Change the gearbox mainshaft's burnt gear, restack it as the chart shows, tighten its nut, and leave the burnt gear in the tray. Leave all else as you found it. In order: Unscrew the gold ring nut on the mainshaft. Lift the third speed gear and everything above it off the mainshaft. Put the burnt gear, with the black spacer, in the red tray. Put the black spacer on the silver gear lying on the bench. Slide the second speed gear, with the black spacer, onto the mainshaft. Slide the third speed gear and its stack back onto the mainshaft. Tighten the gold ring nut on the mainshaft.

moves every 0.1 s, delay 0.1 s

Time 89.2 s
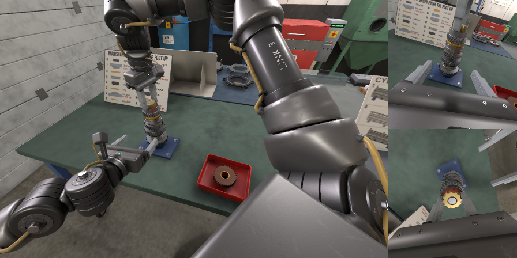C541 R463575369500600500446500416041e522498346 L459591342518526595598500482094e384592250 E460541

hold
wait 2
R500499499500501500528
hold
hold
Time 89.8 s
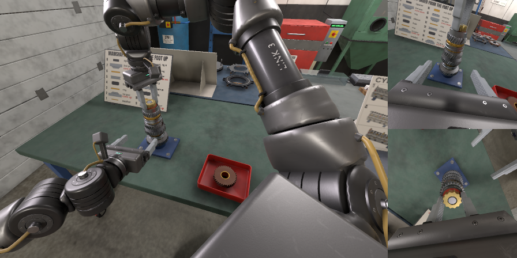C541 R463575369500600500437500422040e522499347 L459591342518526595598500482094e384592250 E460541

R500497499e500496496
R500491500500501500500e499490491
R501483500e499485487
R506474501e504482486
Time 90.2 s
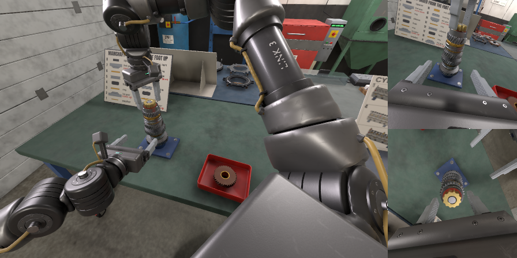C541 R463573369500600500436500423068e521497345 L459590342518526595598500482094e384592250 E460541

R514470502
R526475505
R536484507
R541490508
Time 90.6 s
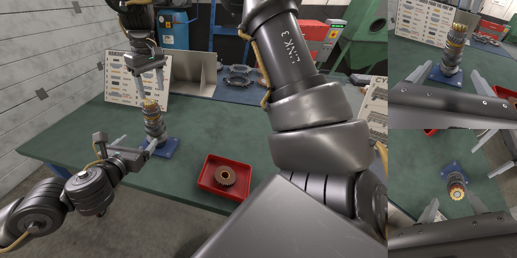C541 R470562371500600500436500423068e526490341 L459590342518526595598500482094e385592251 E460541

R540493508
R531495506
R521496504
R510498501e508496497
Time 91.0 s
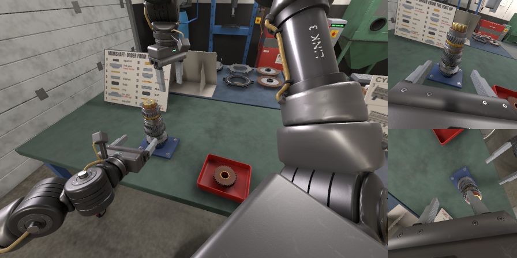C541 R485559373500600500436500423068e540488342 L458590342518526595598500482094e384592250 E460541

R503500500
hold
hold
hold
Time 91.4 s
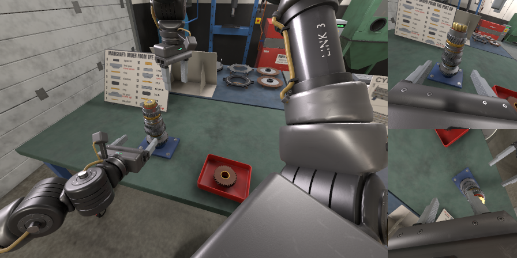C541 R488558374500600500436500423068e543487341 L459590342518526595598500482094e384592251 E460541

hold
hold
hold
hold
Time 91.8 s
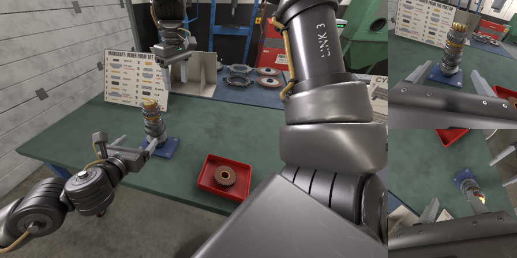C541 R488558374500600500436500423068e543487341 L459590342518526595598500482094e384592250 E460541

hold
hold
hold
hold
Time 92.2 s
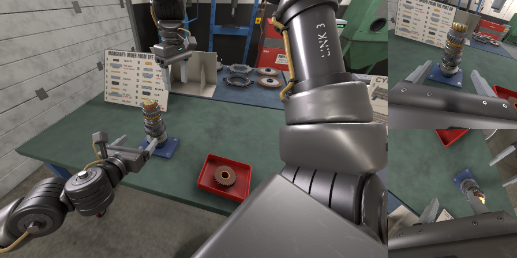C541 R488558374500600500436500423068e543487341 L459590342518526595598500482094e384592250 E460541

done
